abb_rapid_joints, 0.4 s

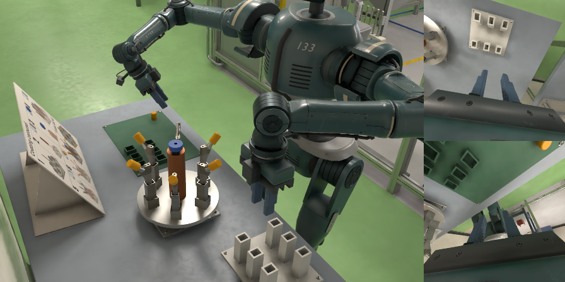R joints 69 81 -80 105 -68 98 -121, 302 -364 165, -44 30 -85, -57 -82 0, 37. L joints 116 55 -109 97 -76 91 33, 471 299 293, 0 1 -100, 11 99 1, 31. Torso joints 457. Base. Camera 945 751 895, -50 -65 -57, -80 60 1
T_ROB_R: MoveAbsJ [69.4,80.9,-80.0,105.1,-68.3,97.6,-121.4], vmax, fine, tool0;
T_ROB_R: g_MoveTo 36.6;
T_ROB_L: MoveAbsJ [116.0,55.0,-109.0,96.6,-75.5,91.4,32.9], vmax, fine, tool0;
T_ROB_L: g_MoveTo 30.6;
Set_torso [456.8];
Set_base [0.0,0.0,0.0];

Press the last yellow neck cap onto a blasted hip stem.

T_ROB_R: MoveAbsJ [68.5,79.4,-86.4,84.9,-71.6,104.9,-147.4], vmax, fine, tool0;
T_ROB_L: MoveAbsJ [116.0,54.9,-109.0,96.5,-75.5,91.4,32.8], vmax, fine, tool0;
Set_base [0.1,0.0,0.0];
